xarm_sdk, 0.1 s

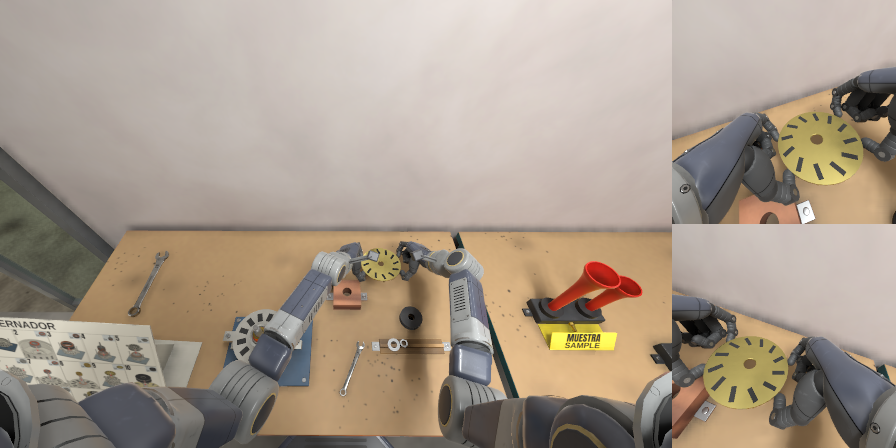R 554 -196 76, -1 44 -90, 100 2 0, 30, tips 15 16 107, 16 78 107, 7 43 74, -10 40 66, -21 39 59. L 552 -86 74, 0 -44 -90, -100 -1 0, 30, tips 16 -16 107, 16 -78 107, 7 -43 74, -10 -40 66, -22 -39 60. Base. Head 0 50. Camera 111 0 810, 64 0 -77, 0 -100 0
right.set_servo_cartesian([553.8, -196.0, 76.2, -179.9, -26.3, 91.0])
right.set_gripper_position(261)
right.move_thumb(15.0, 16.0, 106.9)
right.move_index(16.0, 77.8, 107.1)
right.move_middle(6.5, 43.3, 74.0)
right.move_ring(-9.6, 40.4, 65.9)
right.move_little(-21.5, 39.0, 59.4)
left.set_servo_cartesian([551.9, -86.0, 74.0, 179.7, -26.1, -89.3])
left.set_gripper_position(263)
left.move_thumb(15.8, -15.8, 106.9)
left.move_index(15.9, -77.9, 107.5)
left.move_middle(6.6, -43.1, 73.7)
left.move_ring(-9.8, -40.3, 65.9)
left.move_little(-21.6, -38.8, 59.6)
base.move(0.0, 0.0, 0.0)
head.move(0.1, 49.9)

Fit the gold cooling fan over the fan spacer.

right.set_servo_cartesian([554.2, -193.0, 76.4, -179.8, -26.4, 90.7])
right.set_gripper_position(262)
right.move_thumb(20.0, 15.3, 106.2)
right.move_index(15.9, 77.6, 107.0)
right.move_middle(6.6, 43.3, 74.1)
right.move_ring(-9.6, 40.4, 66.1)
right.move_little(-21.2, 39.0, 59.8)
left.set_servo_cartesian([551.7, -90.3, 75.3, 179.9, -26.0, -89.5])
left.set_gripper_position(254)
left.move_thumb(18.7, -14.8, 105.9)
left.move_index(15.9, -75.8, 107.3)
left.move_middle(6.6, -43.1, 73.8)
left.move_ring(-9.8, -40.7, 65.3)
left.move_little(-21.4, -38.8, 59.6)
base.move(-5.3, 6.7, 0.0)
